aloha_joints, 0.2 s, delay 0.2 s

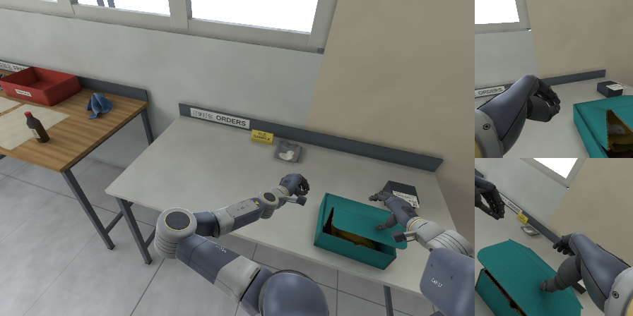R joints 34 56 -60 117 29 -73 40, 525 -36 254, 39 28 -88, 84 29 47, 80, tips 15 -1 125, 21 95 125, 4 94 125, -13 95 122, -28 95 107. L joints 72 96 -106 107 -2 -9 130, 566 203 228, 43 -57 -70, -88 -10 -46, 0, tips 15 -42 123, 21 -54 125, 4 -56 124, -13 -57 122, -27 -59 109. Torso joints 544. Base. Camera -106 276 923, 72 22 -66, 32 -95 4
[1.265, 1.667, -1.845, 1.876, -0.034, -0.160, 2.267, 0.00, 0.015, -0.042, 0.123, 0.021, -0.054, 0.125, 0.004, -0.056, 0.124, -0.013, -0.057, 0.122, -0.027, -0.059, 0.109, 0.585, 0.982, -1.054, 2.036, 0.506, -1.274, 0.690, 0.83, 0.015, -0.001, 0.125, 0.021, 0.095, 0.125, 0.004, 0.094, 0.125, -0.013, 0.095, 0.122, -0.028, 0.095, 0.107, 0.544, 0.000, 0.000, 0.000]

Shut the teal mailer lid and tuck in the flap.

[1.182, 1.749, -1.865, 1.698, -0.043, 0.112, 2.229, 0.03, 0.015, -0.038, 0.124, 0.021, -0.055, 0.126, 0.004, -0.056, 0.124, -0.013, -0.057, 0.122, -0.027, -0.059, 0.109, 0.586, 0.979, -1.056, 2.037, 0.502, -1.269, 0.689, 0.83, 0.015, -0.001, 0.124, 0.021, 0.095, 0.126, 0.004, 0.094, 0.125, -0.013, 0.095, 0.122, -0.028, 0.096, 0.107, 0.544, 0.000, 0.000, 0.000]
